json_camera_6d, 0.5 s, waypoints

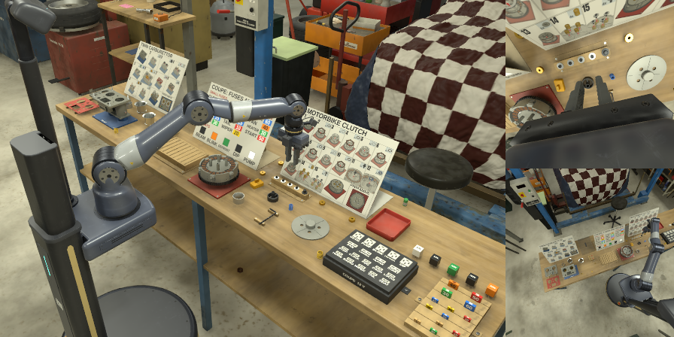R 147 -32 1765, 0 83 56, 72 39 -58, 25. Base. Camera 1099, 0 -84 -55
{"arm": {"position": [0.147, -0.032, 1.765], "rotation": [0.698, -0.398, 0.595, 0.716, 0.389, -0.580], "gripper": 0.025}, "base": [0.000, 0.000, 0.000]}

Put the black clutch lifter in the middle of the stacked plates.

{"arm": {"position": [0.146, -0.033, 1.764], "rotation": [0.699, -0.398, 0.595, 0.716, 0.388, -0.581], "gripper": 0.025}, "base": [0.019, -0.048, 0.000]}
